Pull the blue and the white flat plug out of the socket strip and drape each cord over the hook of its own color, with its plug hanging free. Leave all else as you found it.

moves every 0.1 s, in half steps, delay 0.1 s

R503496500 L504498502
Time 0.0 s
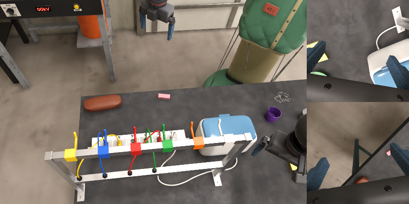C557 R507658432500600500585500447110e481621555 L593671306500600500415500553110e716631337

R500498494499504499500
R496502487499512496500
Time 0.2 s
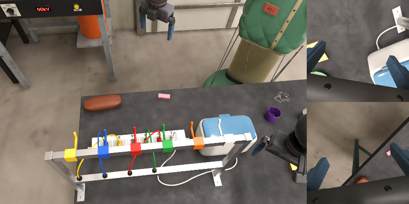C557 R506658431501600500584499446110e481621554 L594671306500600500415500553110e716631337

R492506477497520491500
R488508467498528489500
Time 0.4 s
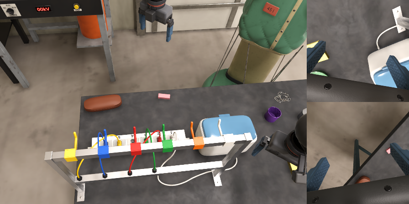C557 R505659429504600499580497440110e481622553 L594671306500600500415500553110e716631337

R484510460498534486500
R484510460498534486500
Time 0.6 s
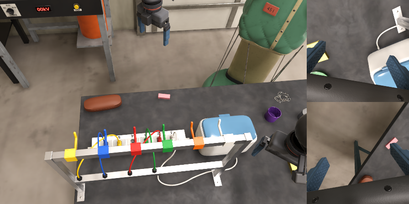C557 R503661425509600498571492430110e480622550 L594671306500600500415500553110e716631337

R484510460495534486500e497500467
R487510460495532486500e497500470
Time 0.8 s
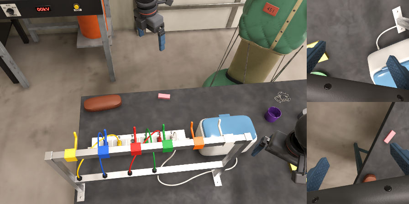C557 R501662420514599495561487422110e480622548 L593671306500600500415500553110e716631337

R484510457495534486500e497502467
R483510456496534487500 L503496500
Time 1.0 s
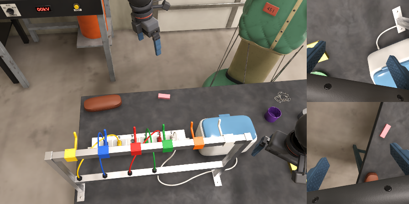C557 R499664415519598491550483415110e480622546 L594671306500600500415500553110e716631337

R482510454496534487500
R482510451495534486500
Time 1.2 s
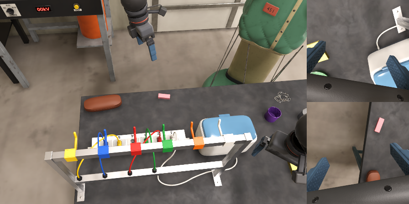C557 R497665410522597488538480410110e480623544 L593671306500600500415500553110e716631337

R480512450495534486500
R480512450496534487500
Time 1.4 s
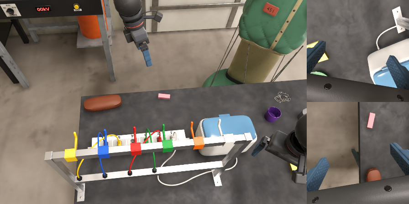C557 R495667405526595483525477406110e479624541 L593671306500600500415500553110e716631337

R479514448496534487500e499500455
R479512446495534486500
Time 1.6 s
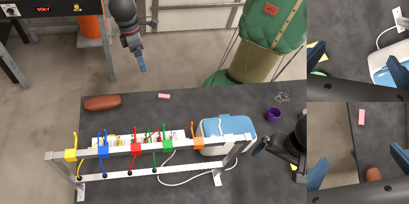C557 R492669399528594479512475404110e479624538 L593671306500600500415500553110e716631337

R478512444495534486500
R479514446496534487500
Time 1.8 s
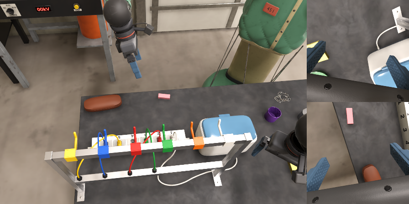C557 R489670393530592474498473404110e479625535 L594671306500600500415500553110e716631337

R478514444496534487500
R478512444495534486500
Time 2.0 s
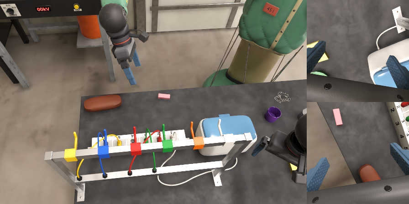C557 R487672387531590469484473405110e479626531 L593671306500600500415500553110e716631337

R478514444495536486500e500508450
R478512444496534487500e503502451
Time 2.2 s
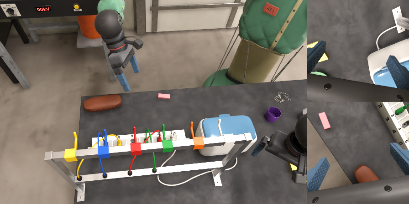C557 R484674381532588464470473408110e479626528 L593671306500600500415500553110e716631337

R476512445496534487500
R478512447496534487500
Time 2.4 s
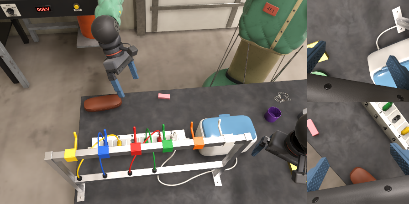C557 R481676374532585459457474413110e479626524 L594671306500600500415500553110e716631337

R478512447496534487500
R478510447495536486500
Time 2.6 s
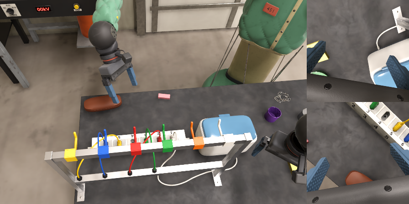C557 R478678368530583454445476420110e479627520 L593671306500600500415500553110e716631337

R479510451495534486500
R478510453496534487460
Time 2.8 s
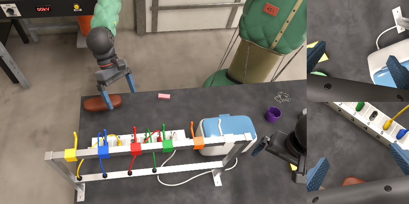C557 R476680363529581449434478428110e479629517 L593671306500600500415500553110e716631337

R479508454496534487460e506508451
R480508455496534487460e507504452
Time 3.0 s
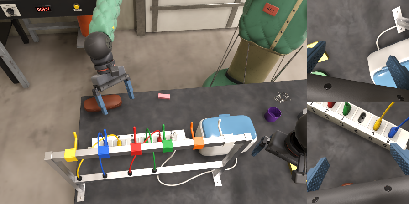C557 R473681358526579445424481437093e480629514 L593671306500600500415500553110e716631337

R480508458496534487460e507506455
R479508460495534486460e507510455
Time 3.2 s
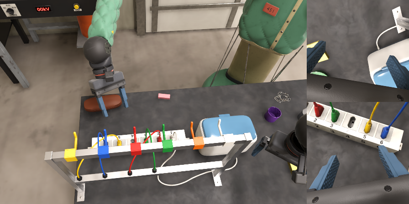C557 R470682353523577440416485448053e480628511 L594671306500600500415500553110e716630337

R479508460495534486500
R479508460496534487500
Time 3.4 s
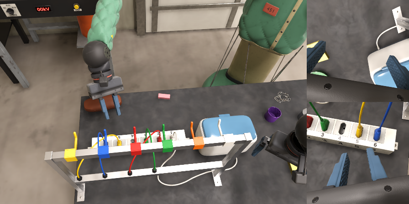C557 R468684348519575436409489459032e481628508 L594671306500600500415500553110e716631337

R480506458496534487500
R480508458496534487500
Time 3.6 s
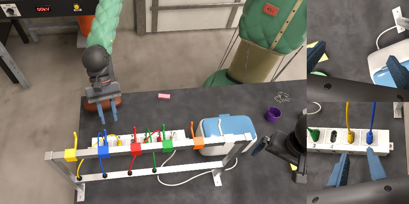C557 R465685344515573433404494471032e482628505 L593671306500600500415500553110e716631337

R480506467496530490500
R487504474497522491500
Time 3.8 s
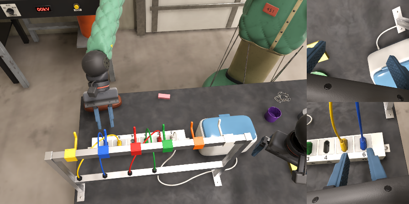C557 R463686339510572431402498482032e483627502 L593671306500600500415500553110e716631337

R492500486497514494500
hold
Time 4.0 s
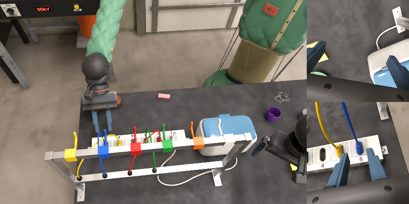C557 R461687337508571430401500488032e483627500 L593671306500600500415500553110e716631337

hold
hold
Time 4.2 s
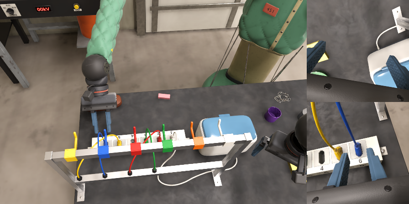C557 R461687337508571430401500489032e483627500 L593671306500600500415500553110e716631337

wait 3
R506494500
R507492502
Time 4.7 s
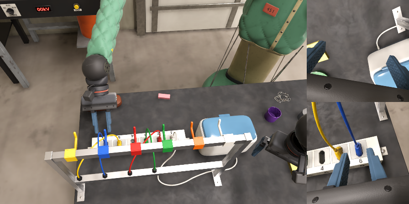C557 R462687337508571430401500489032e483627500 L594671306500600500415500553110e716631337

hold
hold
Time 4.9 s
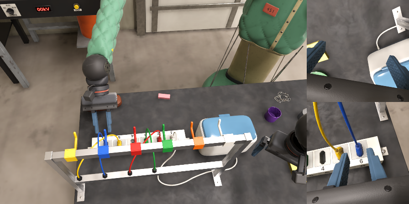C557 R462686337508571430401500488032e483627500 L593671306500600500415500553110e716631337

hold
R503510489
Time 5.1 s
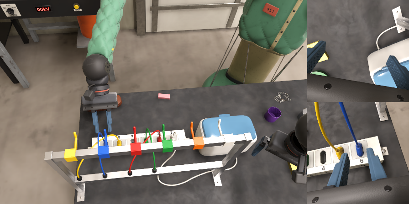C557 R462686337508571430401500489032e483627500 L593671306500600500415500553110e716631337

R507526475500502500500
R508534468
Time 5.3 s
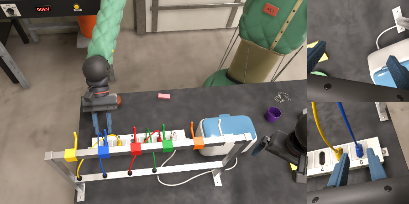C557 R463689335508571430401500489032e484628497 L594671306500600500415500553110e716631337

R507530469
R507526475e513524444
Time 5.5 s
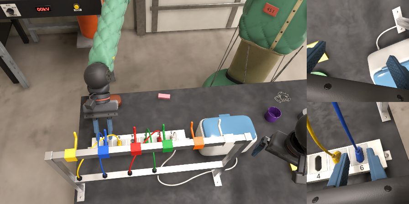C557 R463693331508571430401500489032e485630493 L593671305500600500415500553110e716631337

R505518479e513524449
R505506490
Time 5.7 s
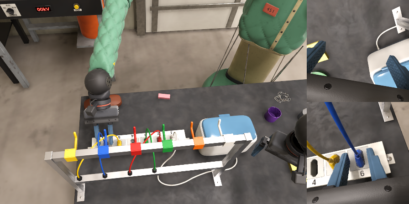C557 R463696329508571430401500489032e485631490 L593671306500600500415500553110e716630337

R504502499
L501496501
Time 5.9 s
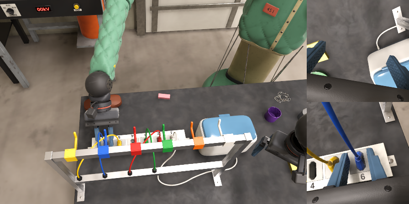C557 R463697328508571430401500489032e486631490 L594671306500600500415500553110e716631337

R503496500500500500468
hold
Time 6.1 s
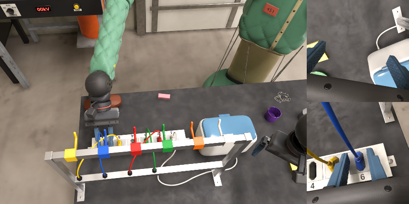C557 R463696328508571430401500489028e486631490 L593671306500600500415500553110e716631337

hold
hold
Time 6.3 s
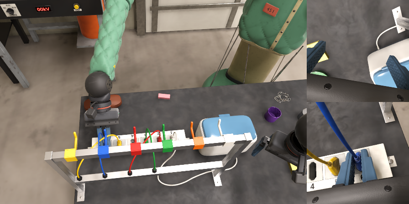C557 R463697328508571430401501489012e486632490 L593671306500600500415500553110e716631337

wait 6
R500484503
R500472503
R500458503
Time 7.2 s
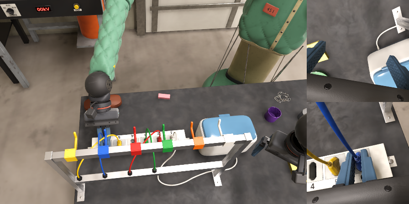C557 R463697328508571430401501489012e486631490 L593671305500600500415500553110e716631337

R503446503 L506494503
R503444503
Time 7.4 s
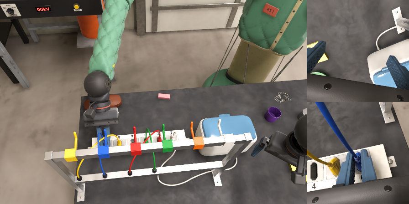C557 R463692328508571430401501489014e486629491 L593671305501600500415500553110e716630337

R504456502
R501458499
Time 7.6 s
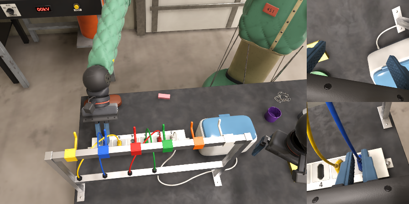C557 R463687328508571430401500489014e486627491 L594670306500600500415500553110e716631337

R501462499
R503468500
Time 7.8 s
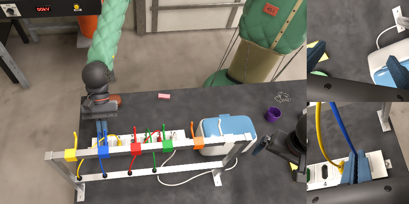C557 R463684328508571430401501489003e486626491 L593671306500600500415500553110e716631337

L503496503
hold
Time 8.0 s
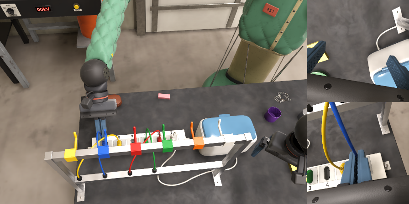C557 R463681328508571430401500489003e486625491 L593671305500600500415500553110e716631337

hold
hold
